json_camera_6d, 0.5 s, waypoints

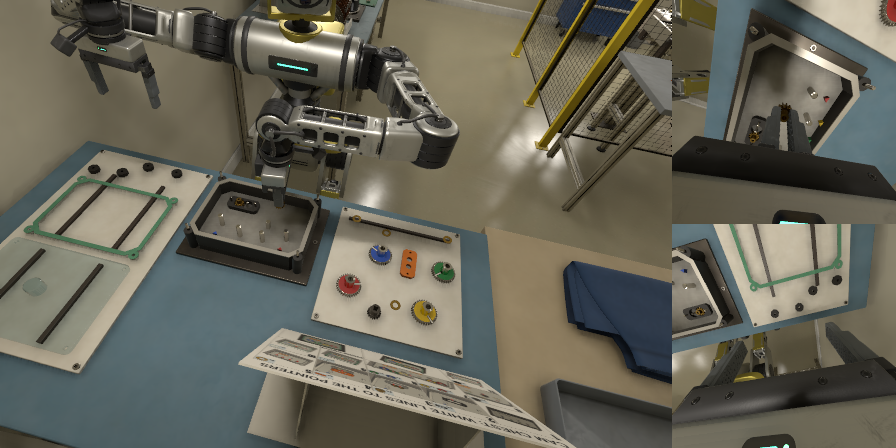R -448 -279 725, -15 61 78, -96 -27 2, 110. L -131 -59 773, -10 62 77, -5 77 -63, 11. Base. Camera 692, 11 -62 -77
{"right": {"position": [-0.448, -0.279, 0.725], "rotation": [-0.220, 0.746, -0.629, -0.964, -0.266, 0.021], "gripper": 0.110}, "left": {"position": [-0.131, -0.059, 0.773], "rotation": [0.994, 0.104, 0.044, -0.053, 0.774, -0.631], "gripper": 0.011}, "base": [0.000, 0.000, 0.000]}

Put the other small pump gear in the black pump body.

{"right": {"position": [-0.448, -0.279, 0.725], "rotation": [-0.210, 0.746, -0.631, -0.967, -0.255, 0.020], "gripper": 0.110}, "left": {"position": [-0.218, -0.081, 0.818], "rotation": [0.990, 0.136, 0.025, -0.090, 0.772, -0.629], "gripper": 0.006}, "base": [-0.001, 0.000, 0.000]}
